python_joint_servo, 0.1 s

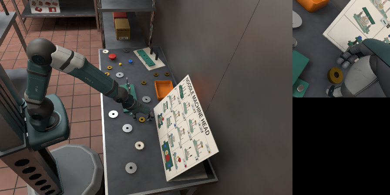R joints 24 12 123 8 0, 519 -189 18, 0 0 -100, 91 -41 0, 52, tips 15 13 124, 24 80 125, 6 80 125. Torso joints 505. Base. Camera 193 -738 883, 36 58 -73, 89 -46 7
arm.servo_j([0.421, 0.209, 2.153, 0.137, 0.004])
arm.gripper.move(0.052)
arm.move_thumb(0.015, 0.013, 0.124)
arm.move_index(0.024, 0.080, 0.125)
arm.move_middle(0.006, 0.080, 0.125)
torso.move(0.505)
base.move(0.000, 0.000, 0.000)

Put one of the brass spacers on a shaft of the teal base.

arm.servo_j([0.421, 0.219, 2.158, 0.120, 0.004])
